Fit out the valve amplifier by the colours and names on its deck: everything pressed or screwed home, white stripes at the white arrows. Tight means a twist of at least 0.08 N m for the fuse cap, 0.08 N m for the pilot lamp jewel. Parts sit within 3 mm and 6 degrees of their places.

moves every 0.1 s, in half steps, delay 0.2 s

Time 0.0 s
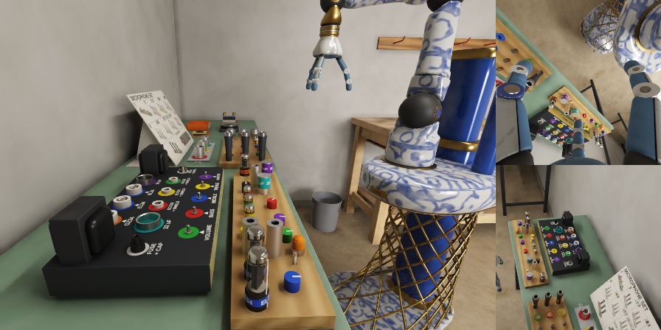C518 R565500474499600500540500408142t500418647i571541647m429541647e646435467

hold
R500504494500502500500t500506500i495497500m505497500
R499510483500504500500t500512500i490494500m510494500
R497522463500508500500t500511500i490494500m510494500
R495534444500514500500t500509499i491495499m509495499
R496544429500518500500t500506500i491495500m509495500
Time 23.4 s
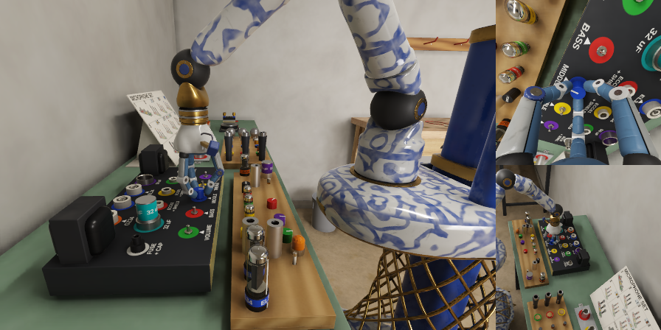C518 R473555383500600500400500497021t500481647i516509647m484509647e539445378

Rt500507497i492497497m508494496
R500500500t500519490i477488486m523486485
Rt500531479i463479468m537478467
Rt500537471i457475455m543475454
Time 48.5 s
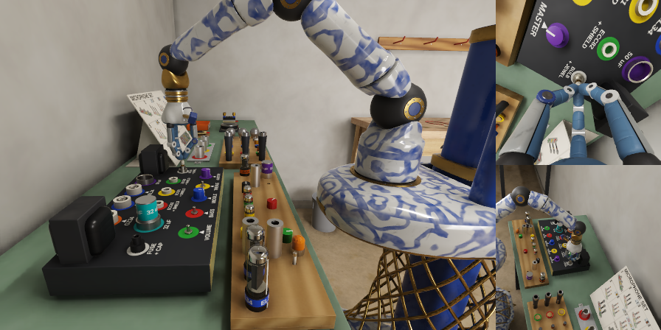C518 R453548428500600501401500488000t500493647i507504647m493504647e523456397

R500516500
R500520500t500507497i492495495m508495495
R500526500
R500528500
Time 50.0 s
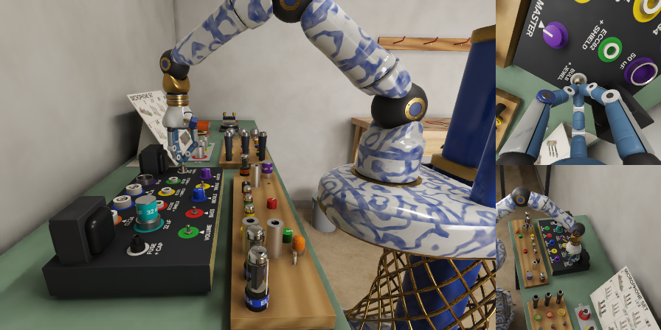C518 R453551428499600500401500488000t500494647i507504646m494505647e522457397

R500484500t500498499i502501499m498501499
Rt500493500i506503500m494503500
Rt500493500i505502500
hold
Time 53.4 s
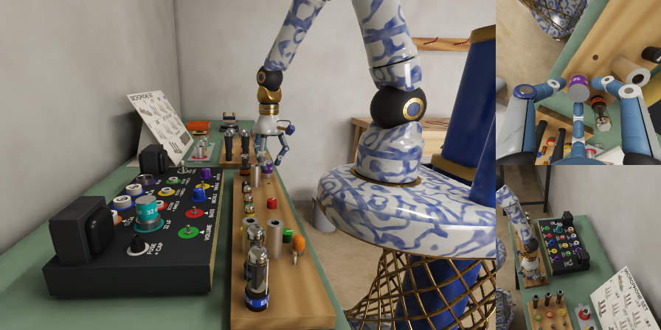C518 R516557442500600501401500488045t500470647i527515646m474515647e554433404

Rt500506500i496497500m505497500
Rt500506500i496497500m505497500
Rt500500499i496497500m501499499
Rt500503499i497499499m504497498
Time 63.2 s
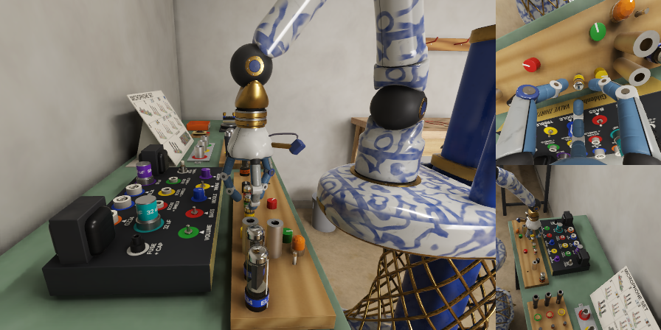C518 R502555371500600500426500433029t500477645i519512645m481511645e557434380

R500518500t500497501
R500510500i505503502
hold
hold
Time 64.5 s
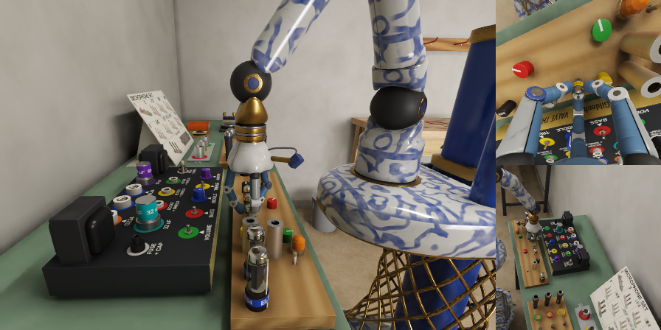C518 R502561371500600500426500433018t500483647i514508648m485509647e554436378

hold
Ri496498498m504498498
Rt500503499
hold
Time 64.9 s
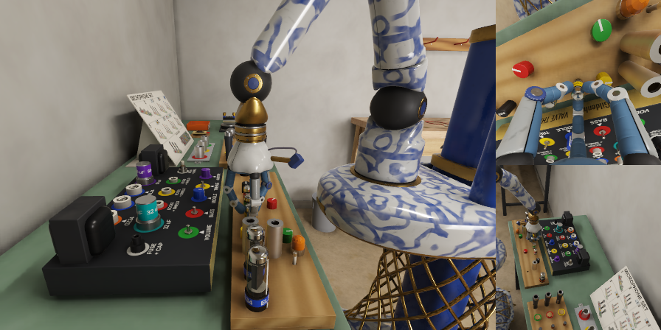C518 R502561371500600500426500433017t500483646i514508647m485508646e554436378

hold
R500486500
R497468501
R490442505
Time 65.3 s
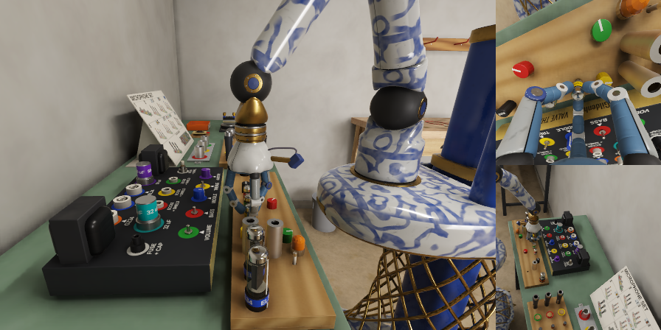C518 R502560371500600500426500433017t500483646i514508647m485508646e554436378

R475424511
R449426521
R422440533
R403466540e449526490
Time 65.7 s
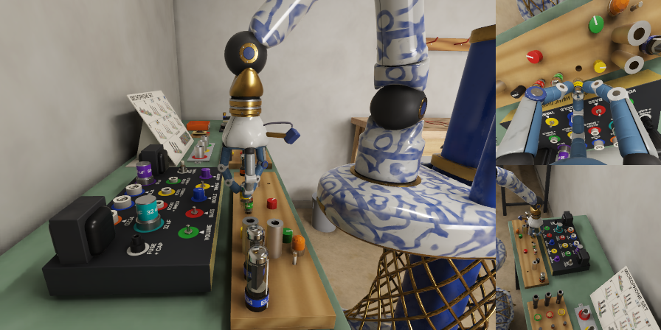C518 R498547372500600500426500433017t500483646i514508647m485508646e560432383

R395488544e430538483
R391498544500500500500
R392502547
R399508545
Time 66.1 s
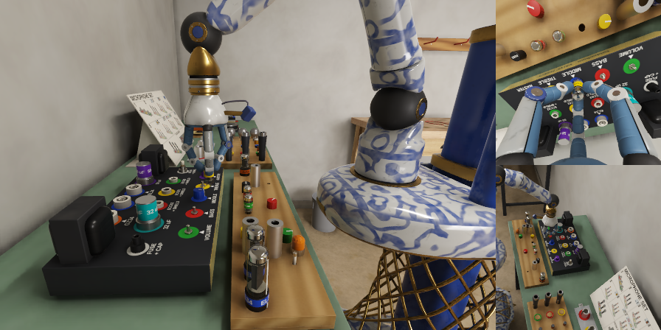C518 R477540381501600500426501433017t500483646i514508647m485508646e550437382

R407514539
R434522527
R459528516
R481520506
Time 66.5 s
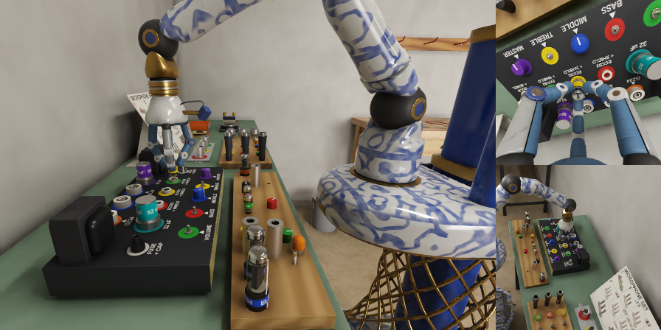C518 R456542390501600500426501433017t500483646i514508647m485508646e533449383

hold
R500500500i497497498
hold
hold
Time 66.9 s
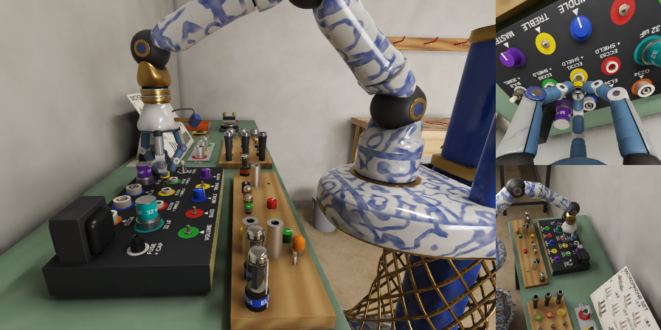C518 R452546391500600500426500433017t500483646i514508647m485508646e528453384

R503504499
R503506499499500502500
R501510498
R500512500
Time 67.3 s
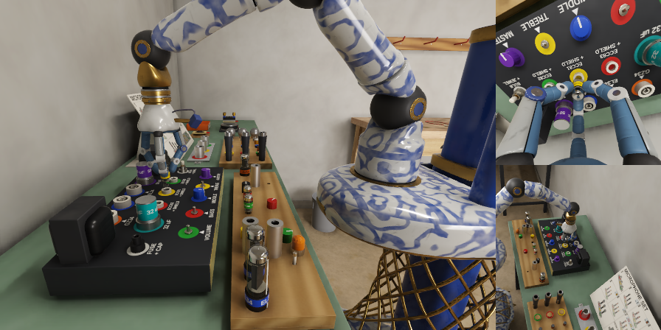C518 R452547391500600500426500433017t500483646i514507647m485508646e528453384

R500510500
hold
hold
Rt500505498i494497497m506496497
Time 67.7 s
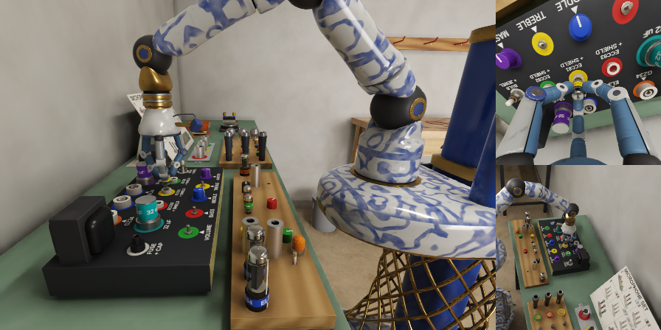C518 R452548391499600500426499433017t500483646i514507646m485508646e527454384

Rt500512494i485492492m514491492
Rt500519489i476487484m523486484
R500502500t500522487i472484480m527484480
hold
Ri474484481
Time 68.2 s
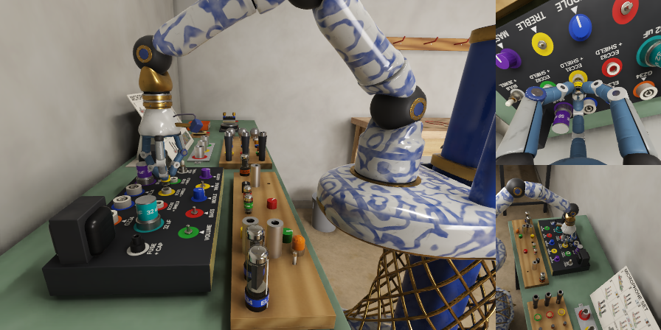C518 R452548391499600500426499433015t500484645i513507646m486508646e527454384

R500502500
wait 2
R500504500
R500508500
R500514500
R499518502
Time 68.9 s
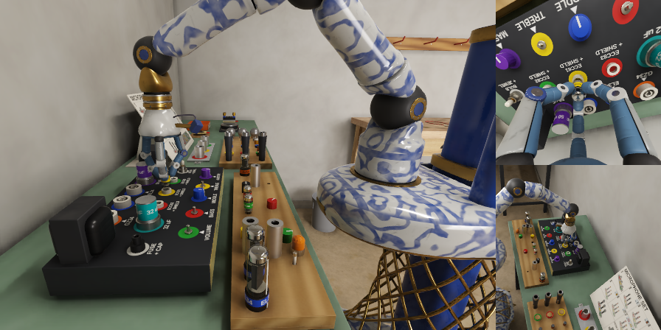C518 R452549391499600500426499433014t500485645i513507646m486508645e527454384

R499522502
R500526500
R500524500i473485480
R500524500
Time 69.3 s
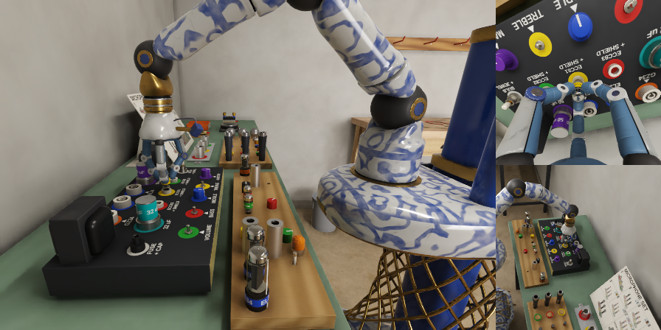C518 R452551391499600500426499433014t500485645i513507645m487508645e527454384

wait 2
R500512500t500511495i485492492m514491492
R500502500t500500501i499500500m501500500
R500502500t500499500i501500500m499500500
Rt500499500i501500500
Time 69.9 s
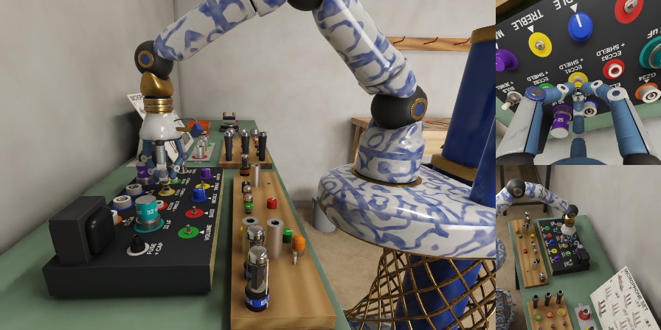C518 R452551391499600500426499433014t500485645i512507645m486508645e527454384

Rt500500499
hold
hold
Ri499500499
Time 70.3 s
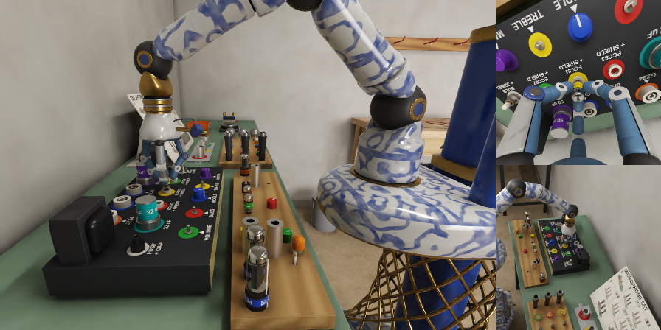C518 R452551391499600500426499433019t500482645i514508646m484509646e527454384

hold
Rt500501499
Rm502499499
hold
R500496500t500498499i501501499m499501499
R500482500t500497500i502501500
R500466500t500497500i502501500m498501499
R504456501t500499501i503501501m498501501e513486498
R511452499t500499501i504502501m497501501e520482496
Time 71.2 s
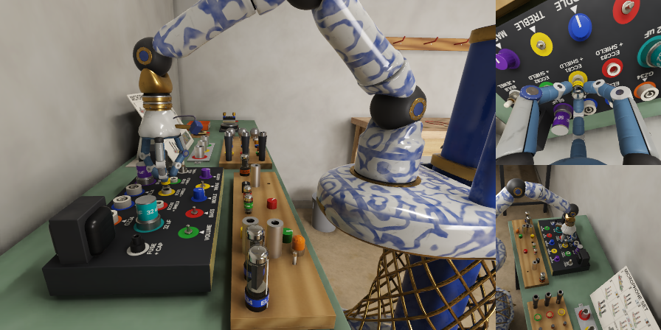C518 R452548391499600500426499433022t500480644i516509645m484510645e527454384

R532468493t500498501i504502501m497501501e531472495
R560488490t500498501i503502501m498501501
R587496484t500498501m498501501
R607498482
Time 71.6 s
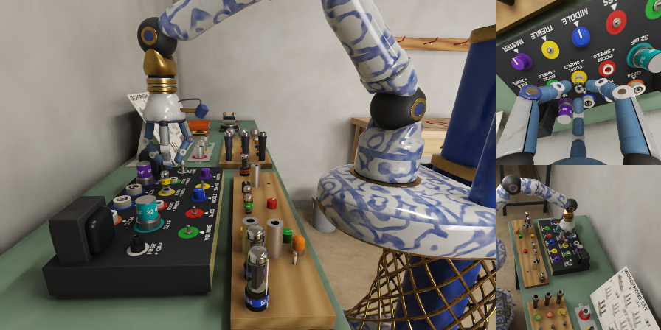C518 R457540390499600500426499433028t500478645i519511646m481511646e532449383

R618502480
R618510480
R611534482
R602554483501500496500
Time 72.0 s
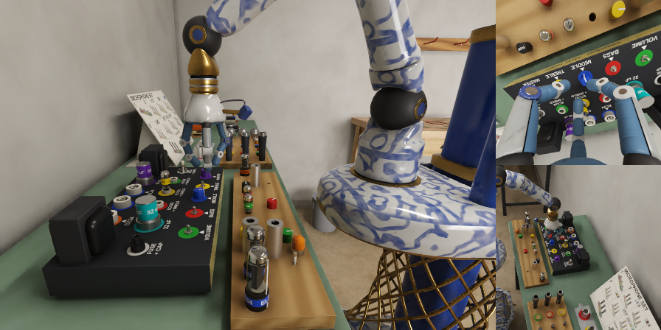C518 R484541386498600500426499433030t500477646i520511646m480512646e554435385

R576554487t500499500
R547540492
R522522497
hold
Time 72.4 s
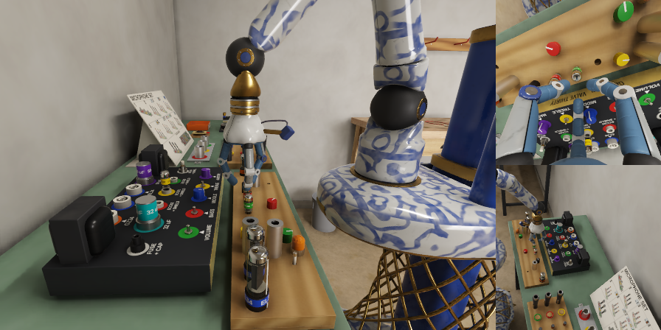C518 R500551383499600500426500433031t500477646i520511646m480512646e559432386

hold
hold
R499508502
R499518504
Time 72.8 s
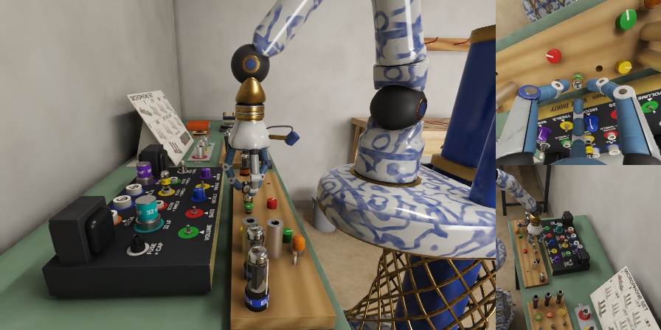C518 R501553383500600500426500433031t500476646i520511646m480512646e559432386

R499526504
R499530502498500499500
R500528500
R500520500e487508487
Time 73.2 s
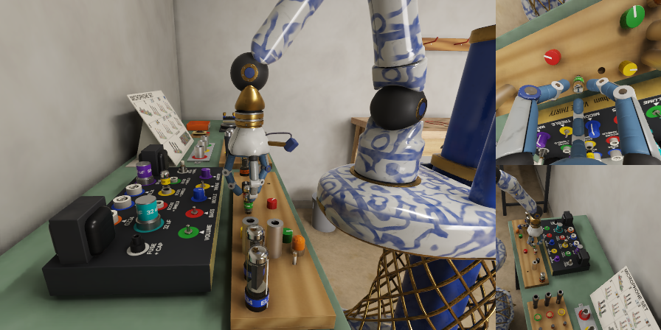C518 R501558383500600500426500433031t500476646i520511646m480512646e555434384

R500510500
hold
hold
Rt500502500i498499500m502499500
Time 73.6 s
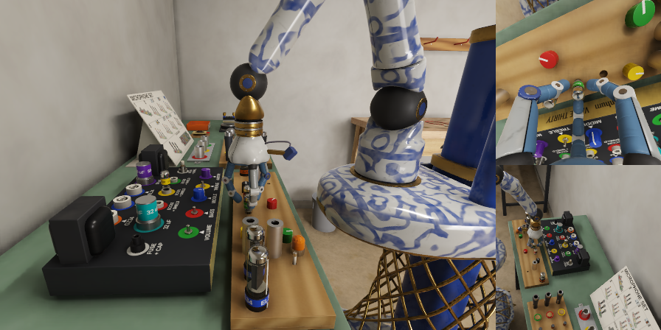C518 R501561383500600500426500433031t500476646i520511646m480512646e553435383

Rt500504500i496498500m504498500
Ri496498500
Rt500504500i496498500m504498500
Rt500504500i496498500m504498500
Rt500504500i496498500m504498500
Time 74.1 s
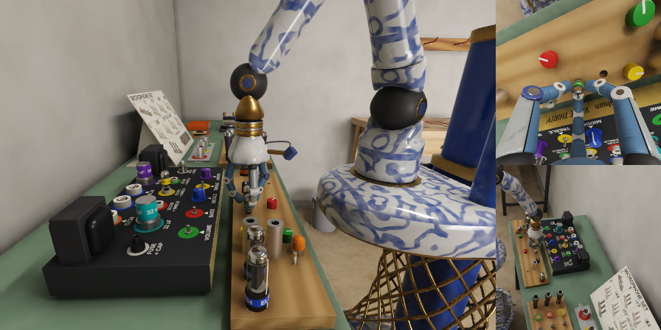C518 R501561383500600500426500433024t500480646i517510646m483510646e553435383

Rt500504500i496498500m504497500
Rt500501500i497499499m502498499
Rt500501499i496498498m503498498
hold
Rt500502499i497498498
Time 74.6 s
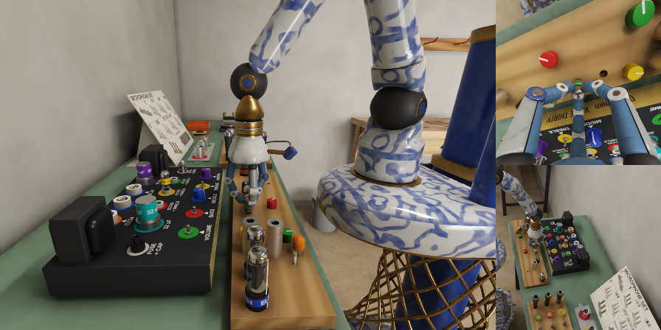C518 R501561383500600500426500433018t500483647i514508647m485509647e553435383

hold
hold
R500484500
R499466502
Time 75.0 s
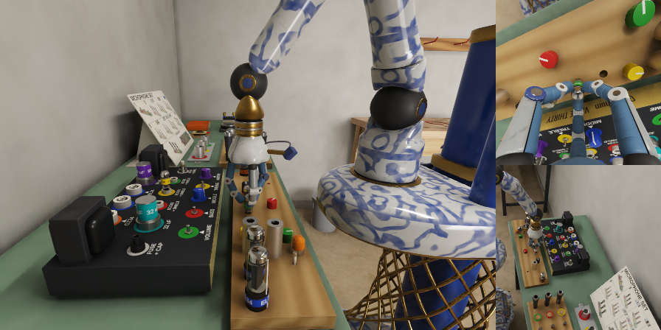C518 R501561383500600500426500433018t500482646i514508646m485508647e553435383

R489440507
R472422514
R445426526
R422442540
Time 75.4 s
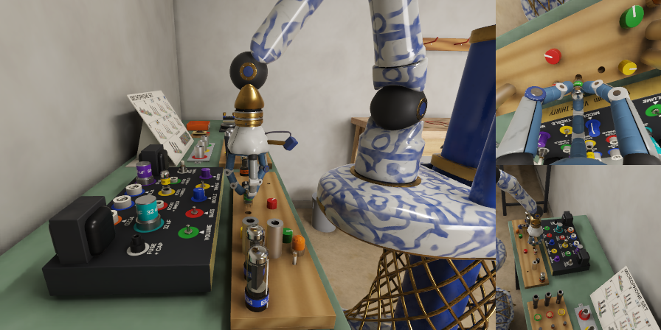C518 R499551384500600499426500433018t500482647i514508646m485508647e560432387

R402468550
R394488554
R392498555
R393502556
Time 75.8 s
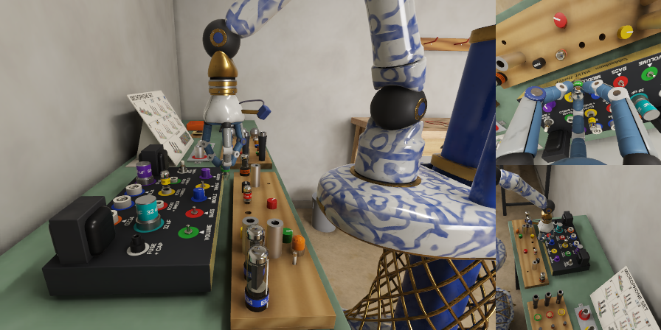C518 R485541392501600499426500433018t500482647i514508646m485508647e553434387

R398508553
R407514547e425560511
R432522535
R460528520
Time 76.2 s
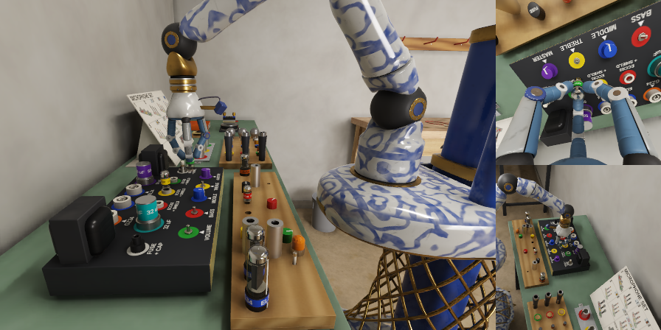C518 R462541403501600499426501433018t500482647i514508646m485508647e535446389

R482520509t500503499i498499499
hold
hold
hold
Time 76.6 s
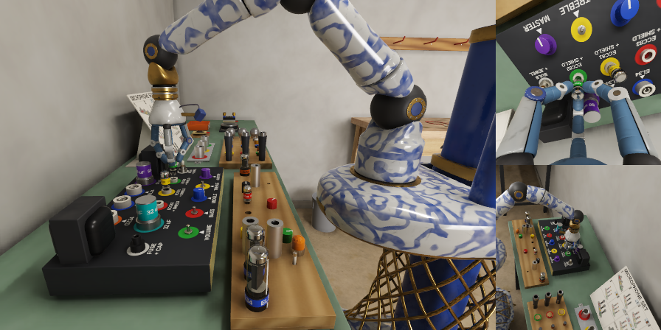C518 R452546408501600499426500433018t500482646i514508646m485508647e525454391

R500504500502500501500
R500506500
R500510500
R500514500
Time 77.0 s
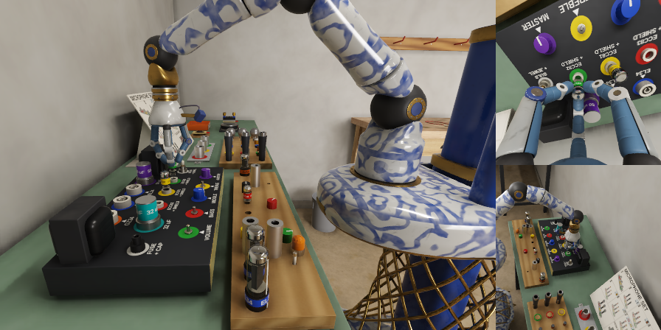C518 R452546408500600500426500433018t500483646i515508647m485509647e525454390

hold
hold
hold
hold
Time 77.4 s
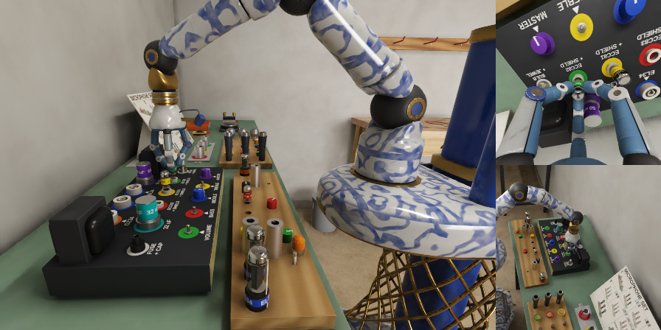C518 R451548408500600500426500433018t500483646i514508646m485509646e525455390

hold
R500502500t500507496i491494495m509494495
Rt500515492i482489489m519489489
Rt500522487i473484480m527484480
Ri474485481
hold
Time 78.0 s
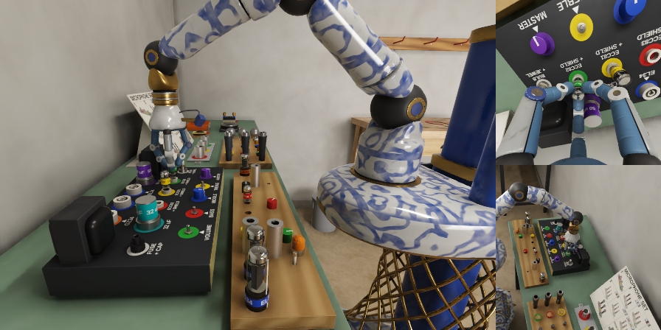C518 R451548408500600500426500433015t500484645i513507646m487508646e525455390

R499502502m526485481
hold
R500502500
hold
R500502500
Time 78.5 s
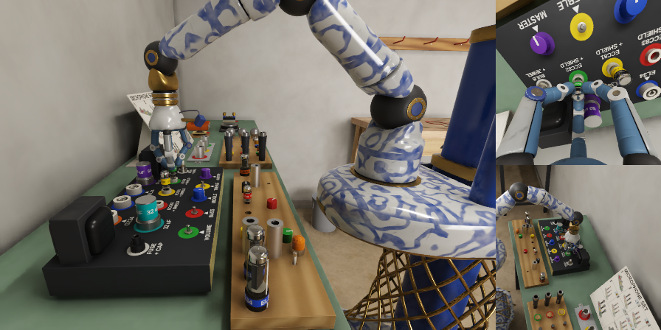C518 R451549408500600500426500433014t500485645i513507645m487508645e525455390

R500508500
R500514500
R500518500
R500522500
